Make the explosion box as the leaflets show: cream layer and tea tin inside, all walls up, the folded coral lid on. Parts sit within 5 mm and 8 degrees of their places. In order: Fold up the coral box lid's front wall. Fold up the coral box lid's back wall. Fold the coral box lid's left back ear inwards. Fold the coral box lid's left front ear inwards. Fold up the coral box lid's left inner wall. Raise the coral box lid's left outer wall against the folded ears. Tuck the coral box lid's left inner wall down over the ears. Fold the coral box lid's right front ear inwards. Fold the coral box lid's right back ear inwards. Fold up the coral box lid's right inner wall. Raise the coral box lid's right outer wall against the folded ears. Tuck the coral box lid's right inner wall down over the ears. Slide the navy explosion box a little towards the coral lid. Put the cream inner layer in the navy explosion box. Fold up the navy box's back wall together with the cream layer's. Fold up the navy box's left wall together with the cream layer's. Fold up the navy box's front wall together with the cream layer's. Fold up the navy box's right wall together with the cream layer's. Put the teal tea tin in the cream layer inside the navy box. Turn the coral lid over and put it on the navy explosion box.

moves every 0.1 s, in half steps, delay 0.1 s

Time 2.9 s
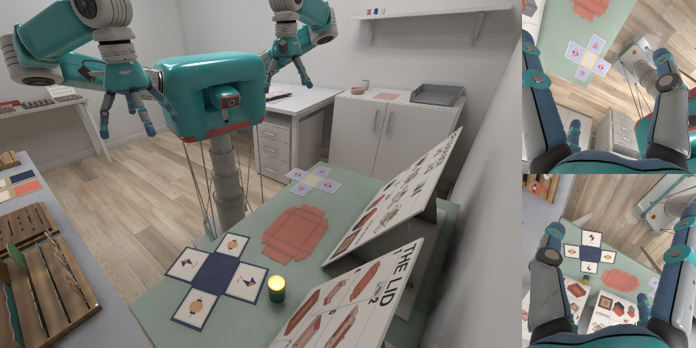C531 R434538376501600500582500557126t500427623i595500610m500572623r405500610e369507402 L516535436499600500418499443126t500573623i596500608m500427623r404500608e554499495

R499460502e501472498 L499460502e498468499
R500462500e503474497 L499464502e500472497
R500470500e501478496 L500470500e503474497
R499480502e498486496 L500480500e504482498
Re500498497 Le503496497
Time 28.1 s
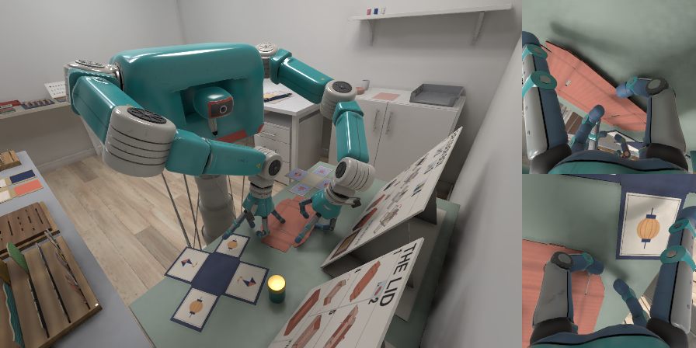C531 R490623376483598490451500587022t500482611i592500612m500517611r406500610e449536341 L529622383460588527572548450024t500520612i593500611m500482611r408500612e557550437

Rr530500516 L478490510505502507500
L476492513503502505500
Rr529500515 L476494513
L476498513t500501502
Rr527500514 L477502515498500496500t500503504
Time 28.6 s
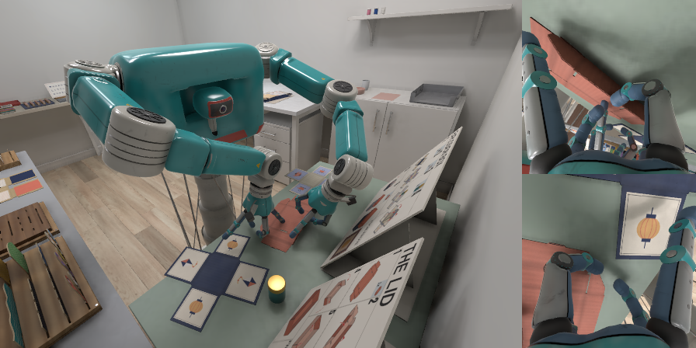C531 R490623376483598490451501587022t500482611i592500612m500517611r407500611e449536341 L525620386457585529570552451015t500511606i593500611m500482611r408500612e558550439

Rr525500513 L477506515495500491500t500505505e512492510
L476512516492500488500t500506506e514492512
R491514492r526500514 L479516516490500487500t500507507e512492507
Rr527500515 L483516511492502485500t500506505e506494505
L491510505493500489500t500506505
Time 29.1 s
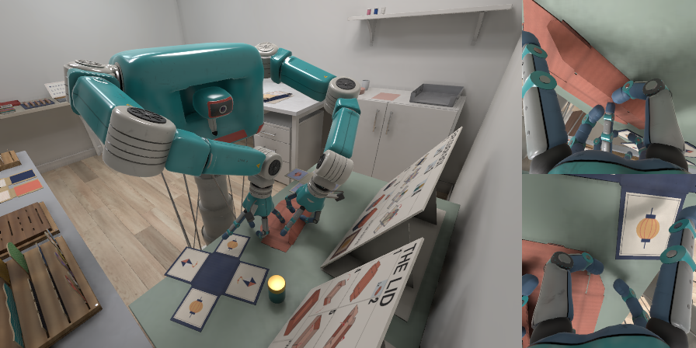C531 R490623376483598490451500587022t500482611i592500612m500517611r406500610e449536341 L519623389466591523575541448019t500515609i594500611m500482611r408500612e562547441

Lt500506505i503500497
Rr526500515 L493506505500502500500t500507506
hold
Rr525500515 Lt500507507
Lt500507507
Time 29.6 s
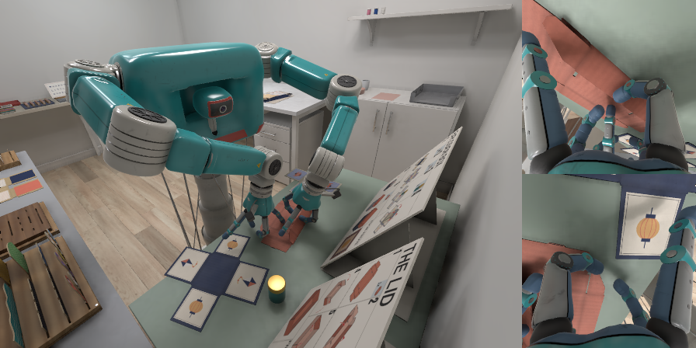C531 R490623376483598490451501587022t500482611i592500612m500517611r406500610e449536341 L519623390470593520576536447020t500516609i593500611m500482611r408500612e562547441

Rr523500514 Lt500508507
Rr522500513 L495508503
Rr521500513 Lt500508507
Rr520500513 Lt500509507
Lt500509508
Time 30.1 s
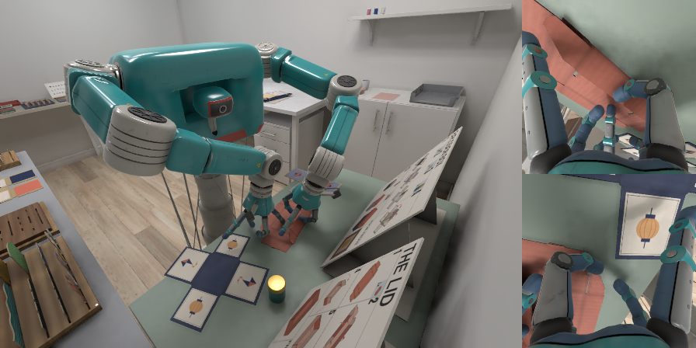C531 R490623376483598490451501587022t500482611i593500612m500517611r406500610e449536341 L519623390470593520577536447020t500516610i593500611m500482611r408500612e562547441

R492514494r520500513 Lr498500498
Rr520500513 Lt500510508
Rr519500513 Lr496500496
hold
Lt500511508
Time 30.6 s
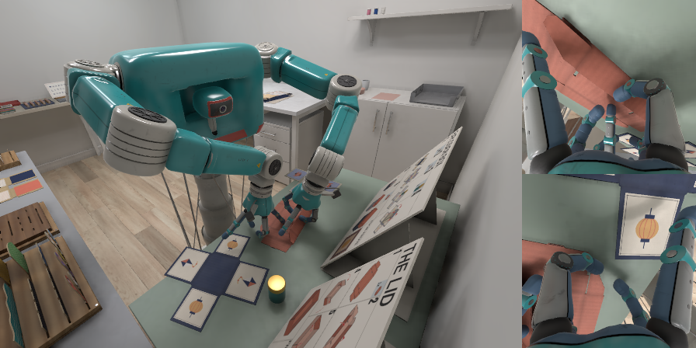C531 R490623376482598490451501587022t500482611i593500612m500517611r405500610e449536341 L519623390470593520577536447021t500517610i593500611m500482611r408500613e562547441

hold
hold
Rr518500512 L500504500506500505500
L508496494510500513500t500511508
L519492487513500519500
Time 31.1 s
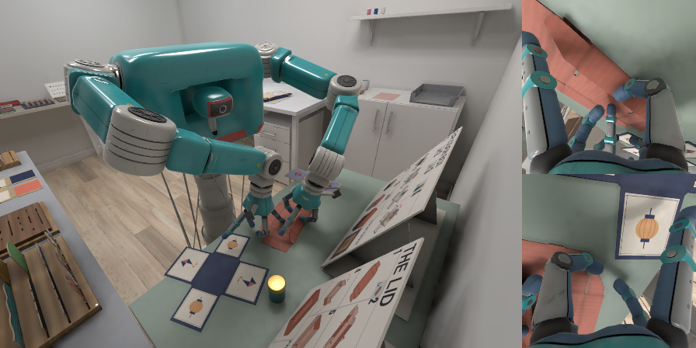C531 R490623376483598490451501587022t500482611i593500612m500517611r405500610e449536341 L519622389468592522576539448024t500520613i593500611m500482611r408500612e561547441

Rr517500511 L531490482515500520500
L535486477511500515500t500501500r498500498
L535484477505500507500t500493495
R500500500r517500511 L538476495496510492500t500491494
R513476506 L542466530488526471500t500493495r498500498
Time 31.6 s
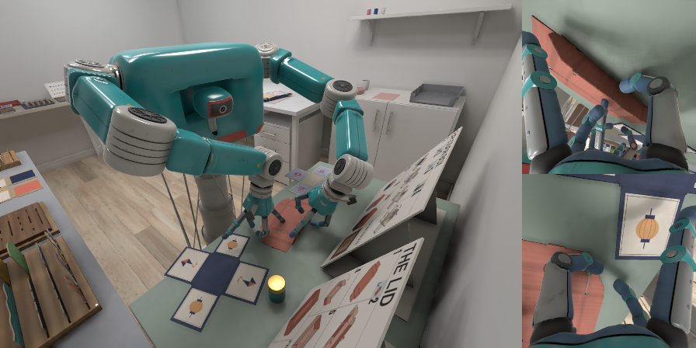C531 R490623376482598490451500587022t500482611i593500612m500517611r405500610e450536342 L528619384457586529570552451027t500523615i593500611m500482611r409500613e558548437

R518460507 L549460557481536458500e562426544
R506456505r512500506 L548458567479540454500
R496466505497514503500r492500495 L544462566482540453500t500499499r496500497
R499484510498542496500r488500493 L536476559484538457500
R509496518496562492500r486500492e500502500 L525500545486530467500
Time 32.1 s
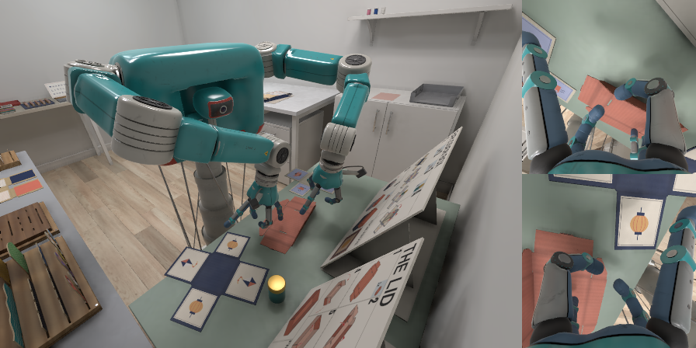C531 R492614377477597489460501591022t500482611i593500612m500517611r418500618e452533343 L542610399504598520561513422022t500518611i593500611m500482611r409500613e572529450

R512502520496570489500r491500493 L509530526491520477500r497500497
R510502522496570489500r493500494 L498538512496512486500r497500497
R509502521496570489500 L495522503r497500497
R509500521496570489500 Lr498500498
R510500522497570487500r499500499
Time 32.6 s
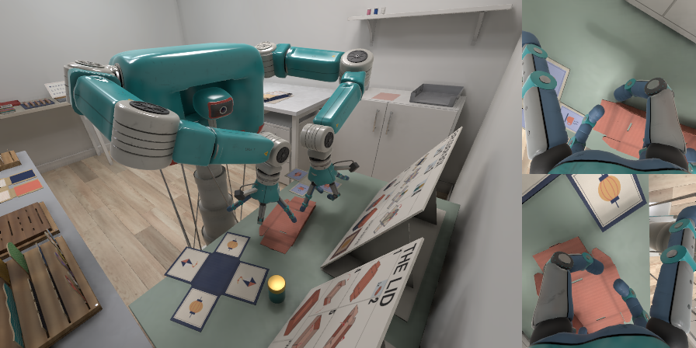C531 R495615383483599499524505597022t500482611i593500612m500517611r404500609e451535342 L545615404521597512550499414022t500517611i594500611m500482611r407500611e572531450

R510500522497570487500e495502496
R509500521497570487500 Lr498500498
R510500522496570489500 Lr498500498
R510502522498570490500 Lr498500498
R509502523497570487500 Lr498500498
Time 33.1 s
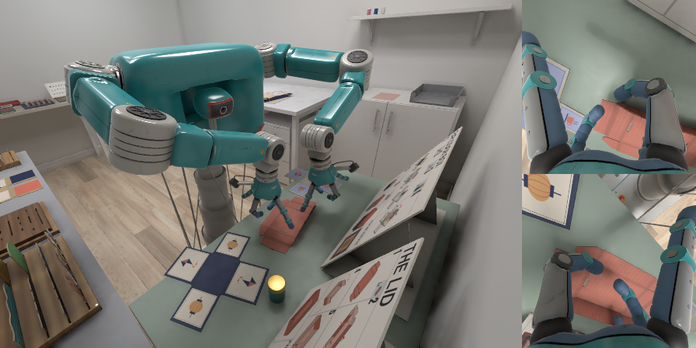C531 R499616388496600503579501561022t500482611i593500612m500517611r404500608e450537342 L545615404521597512551500414022t500517611i594500611m500482611r409500613e572531450

R509502523497570487500
R509500523496570489500 Lr496500497
R509500523498572490500
R510502522497572487500e508512512
R510502522497570487500 Lr497500497
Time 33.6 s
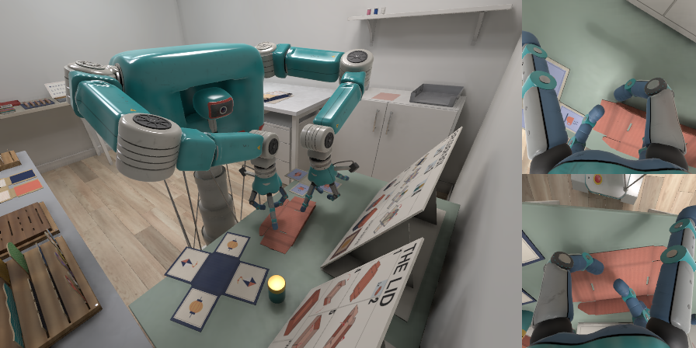C531 R502617394508600500600492499022t500482611i593500612m500517611r404500608e451541344 L545615404521597512551500414022t500517611i594500611m500482611r407500612e572531450

R509500523496570489500 Lr497500497
R509500523496572489500
R509500518498558490500 Lr498500498
R505500509500528494500
hold
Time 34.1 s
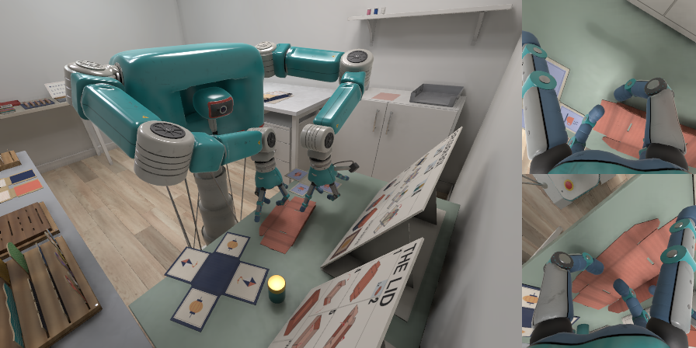C531 R505618399515598490582482445022t500482611i593500612m500517611r404500608e454546349 L545616404521597512551500414022t500517611i594500611m500482611r407500612e572531450

R499498502500500500500 Lr498500498
hold
L493506502501496498500r498500498
L482526506503490497500r498500498
L479536509503488497500
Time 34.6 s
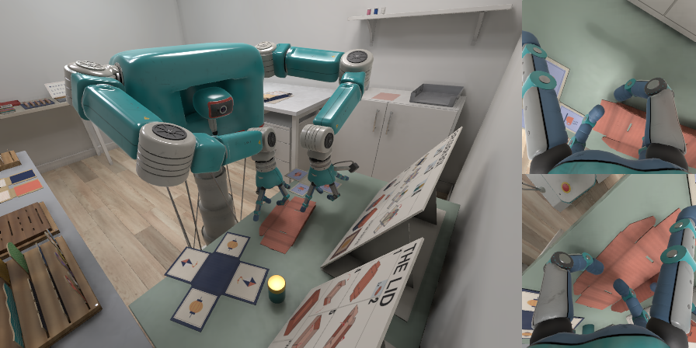C531 R505618399515598490581482444022t500482611i593500612m500517611r404500608e454546349 L544617404521597513553500415022t500517611i594500611m500482611r409500613e571533449

L492530509i503500497r497500497
L505524507
L512530510501498498500r496500496
L512534513r496500497
L508528509r497500498
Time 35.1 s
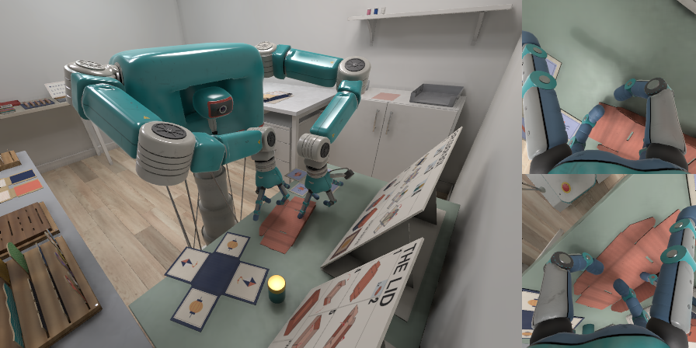C531 R505618400515598490581482444022t500482611i593500612m500517611r404500608e454546349 L543623406519597512556499417022t500517611i594500611m500482611r403500608e571537451

Lr499500499
Lr501500501
Lr506500506
R493508496500498500500 Lr507500507
R479534485498490499500 Lr508500508
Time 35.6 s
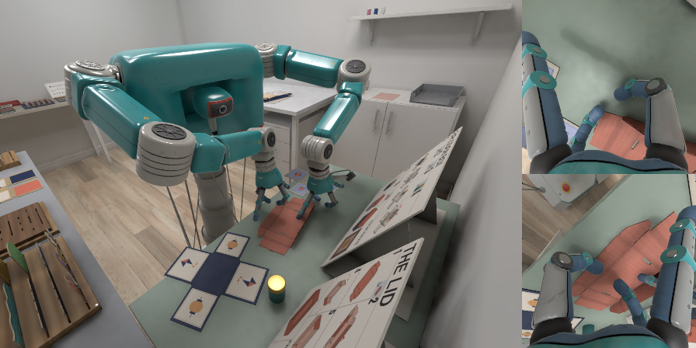C531 R505618399515598490581482445022t500482611i593500612m500517611r404500608e454547349 L544625406518598512557499418022t500517611i594500611m500482611r397500601e572537452

R475548479498488499500 L497512503r509500509
R488538487 Lr510500509
R498520496500498500500 Lr511500510
R503506500 L499512504r513500511
R501502498 Lr513500511
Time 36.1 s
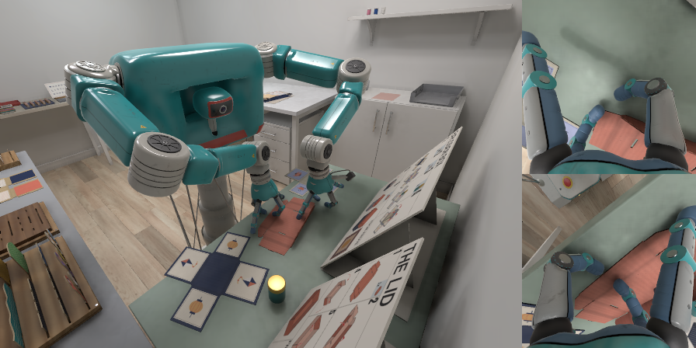C531 R501627396516598490584481450021t500483610i593500612m500517611r404500608e451551348 L543625406518598511557499418022t500517611i594500611m500482611r399500603e572537451

Lr514500511
L503514505r514500511
R503502497 Lr514500512
R509502495t500498502 L502514504r514500511
R515502492 L502512504r515500512
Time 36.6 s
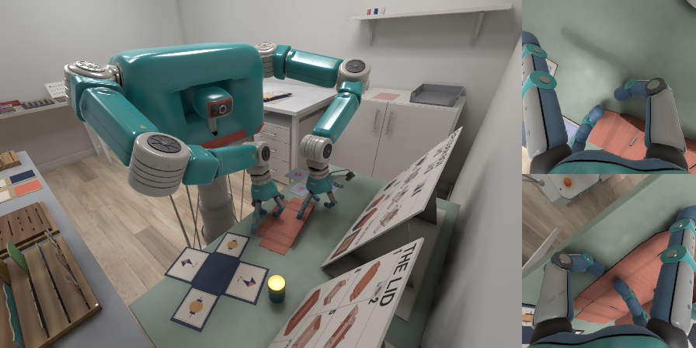C531 R501627396516598490585481450021t500483610i593500612m500517611r404500608e451551348 L543624405518598511556499417022t500517611i594500611m500482611r400500604e571537451

R515502489 Lr516500513
R511502491498500496500t500498503 Lr516500513
R508500494496500492500e503494500 L500512506r517500513
R507500495493500489500
R505498494490500487500 L502514504r515500512
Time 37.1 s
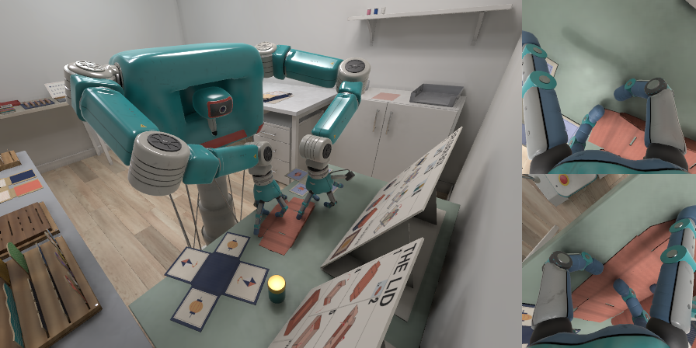C531 R504626395519598489584478451023t500481611i593500612m500517611r404500608e451549348 L543624405518598511557499418022t500517611i594500611m500482611r401500605e571537451

R504496495492502485500t500501502 Lr515500512
R504494495492502485500
R504494495492500485500 Lr516500512
R504494495490500487500t500503499 Lr516500513
R507492495492500488500t500504498 L502512504r517500513
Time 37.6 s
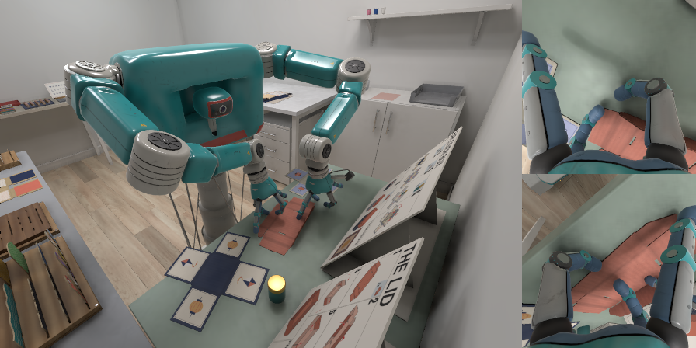C531 R504625395531594482581465453025t500479614i593500612m500517611r404500608e451550347 L543624405518598511557499418022t500517611i594500611m500482611r401500606e571537451

R507490495493502486500t500505497
R508488494492502485500t500507496 Lr518500514
R511488493493500486500 L500514506r518500514
R514488493493500489500t500508495 Lr519500514
R515488492493502489500t500509495
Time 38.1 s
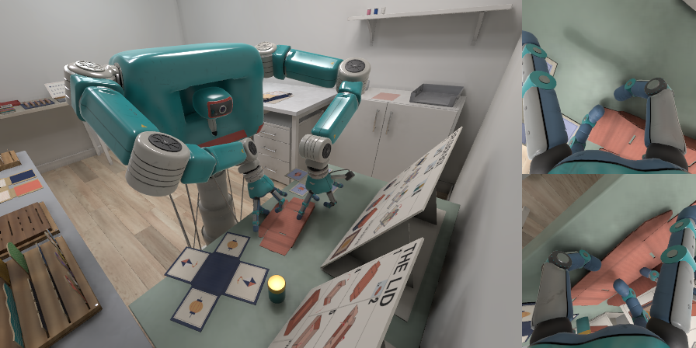C531 R504623395540589477577454455026t500478614i593500611m500517611r404500608e451550347 L542624405518598511557499418022t500517611i594500611m500482611r403500607e571537451

R519488490493502489500t500509495 Lr517500513
R523490488495500491500t500509496 Lr517500512
R526492485t500507498
R526492485e507486501 Lr519500513
R523496485500502500500t500499503 L501516508r517500512
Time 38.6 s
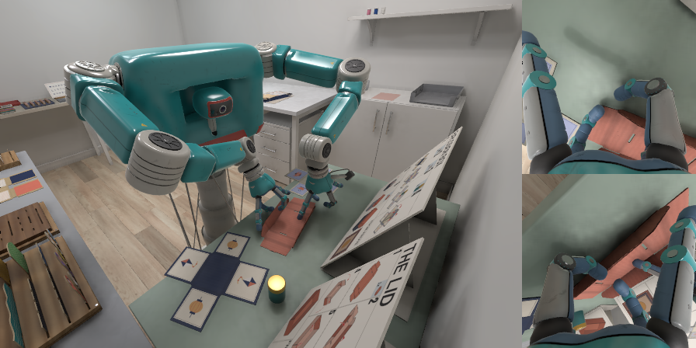C531 R508620393545585474574448457015t500489606i593500611m500517611r404500608e451548347 L542624405518598511557499418022t500517611i594500611m500482611r404500609e571537451

R522500487502502504500t500497504
R523504485504500508500t500495505 Li503500497
R524510484507500514500t500493505
R523514485508500515500t500492506
R516514490508500515500t500493505i503500497 Lr517500511
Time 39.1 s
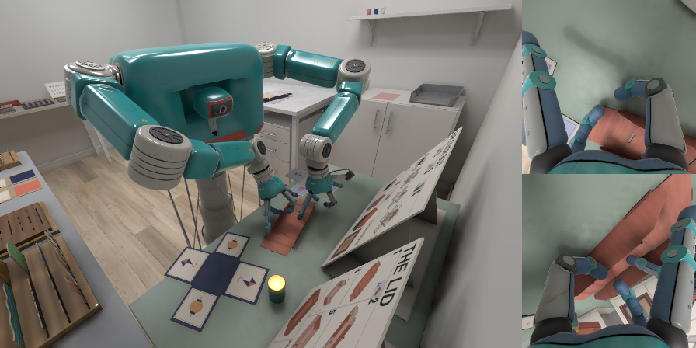C531 R514622389539589477577455454018t500486609i593500611m500517611r404500608e453547348 L542624405518598511557499418022t500517611i594500610m500482611r404500609e571537451

R509510495508500512500t500494504
R507508495505500507500t500494505 L502516507
Rt500493506 Lr517500512
R505506497 Lr516500511
Rt500493507
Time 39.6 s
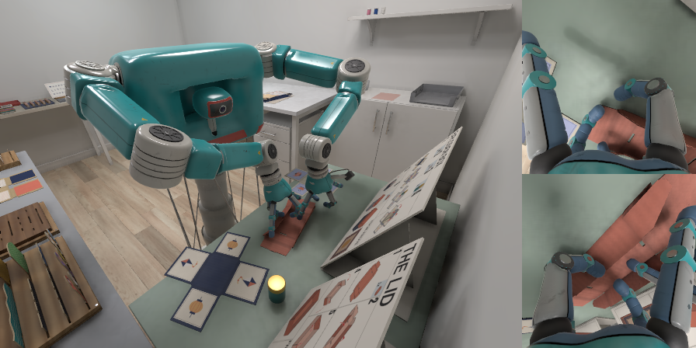C531 R515623388532593482580463453020t500484608i593500612m500517611r404500608e453547348 L542624405518598511557499418022t500517611i594500610m500482611r404500609e571537451

Rt500493507 Lr516500512
Rt500492508 L501514508
hold
Rt500492508
Rt500491508 Lr516500511
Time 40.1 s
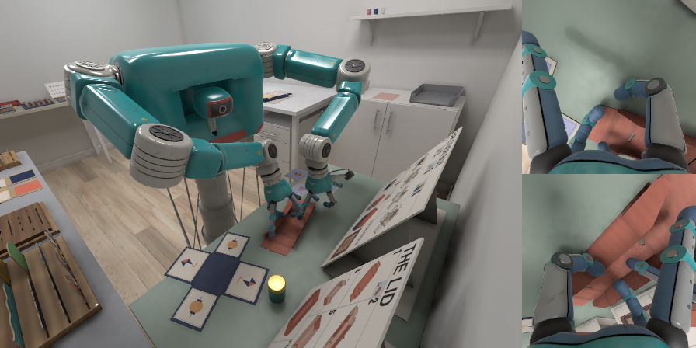C531 R515622388532593482580463453021t500483609i593500612m500517611r404500608e453547348 L542623405518598511557499418022t500517611i594500610m500482611r404500609e571537450

Rt500491508
Lr515500511
Rt500491508 L502516507
Rt500490509 Lr515500510
Lr515500510
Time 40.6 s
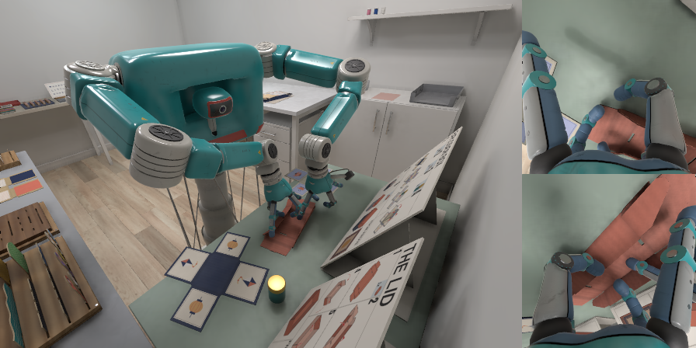C531 R515622388532593482580463453021t500483610i593500612m500517611r404500608e453546348 L542623405518598511557499418022t500517611i594500610m500482611r404500609e571537450

hold
hold
Lr516500511
R500506500498502496500
R491496505492502488500
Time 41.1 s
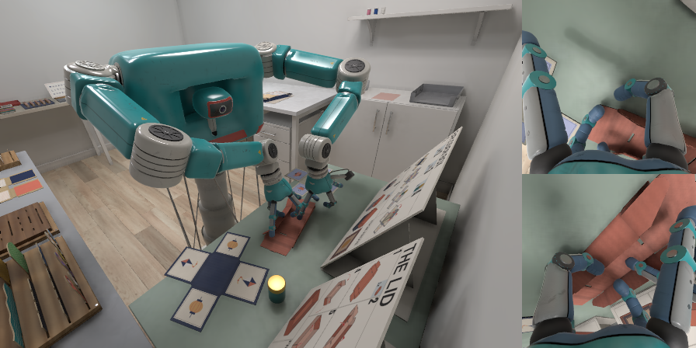C531 R515622388532593481580463453021t500483611i593500612m500517611r404500608e453546348 L542623404518598511557499418022t500517611i594500610m500482611r405500609e571537450

R478492513489500483500
R469492518488500480500t500493504e496506499
R462488520490500484500t500497500e497504500
R462484523495500491500t500505496e498502499
R473478511494488500500t500508494 Lr516500512
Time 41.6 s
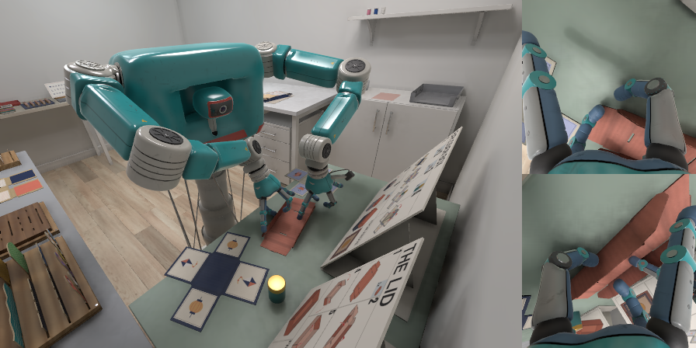C531 R508619392545585474574448457030t500474617i593500612m500517611r404500608e452547347 L542624404518598511557499418022t500517611i594500610m500482611r404500609e571537450

R491466482487464512500
R505462463482444521500 Lr516500512
R509470458481438523500t500502498 Lr515500511
R509480458481438523500t500501499e496422483 Lr514500510
R509488458481438523500e498426490 Lr515500511
